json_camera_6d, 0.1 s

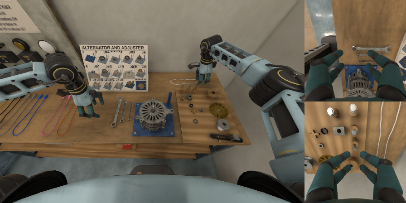R 307 -132 658, 18 57 80, 3 -82 58, 20, tips 19 -18 131, 19 18 131, -19 19 131, -19 -18 131. L -258 33 483, 0 58 82, 1 -82 58, 55, tips 19 35 132, 19 -36 131, -19 -35 131, -19 35 131. Base. Head 0 54. Camera 580, 0 -58 -82
{"right": {"position": [0.307, -0.132, 0.658], "rotation": [-0.984, 0.075, 0.162, 0.033, -0.816, 0.577], "gripper": 0.020, "thumb": [0.019, -0.018, 0.131], "index": [0.019, 0.018, 0.131], "middle": [-0.019, 0.019, 0.131], "ring": [-0.019, -0.018, 0.131]}, "left": {"position": [-0.258, 0.033, 0.483], "rotation": [-1.000, -0.004, 0.003, 0.005, -0.818, 0.575], "gripper": 0.055, "thumb": [0.019, 0.035, 0.132], "index": [0.019, -0.036, 0.131], "middle": [-0.019, -0.035, 0.131], "ring": [-0.019, 0.035, 0.131]}, "base": [0.000, 0.000, 0.000], "head": [0.001, 0.950]}

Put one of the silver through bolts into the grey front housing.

{"right": {"position": [0.307, -0.129, 0.661], "rotation": [-0.984, 0.083, 0.158, 0.024, -0.815, 0.578], "gripper": 0.021, "thumb": [0.019, -0.019, 0.131], "index": [0.019, 0.018, 0.131], "middle": [-0.019, 0.019, 0.131], "ring": [-0.019, -0.018, 0.131]}, "left": {"position": [-0.259, 0.033, 0.483], "rotation": [-1.000, -0.005, 0.003, 0.005, -0.818, 0.575], "gripper": 0.055, "thumb": [0.019, 0.036, 0.131], "index": [0.019, -0.035, 0.131], "middle": [-0.019, -0.035, 0.131], "ring": [-0.019, 0.034, 0.131]}, "base": [0.000, 0.000, 0.000], "head": [0.000, 0.950]}
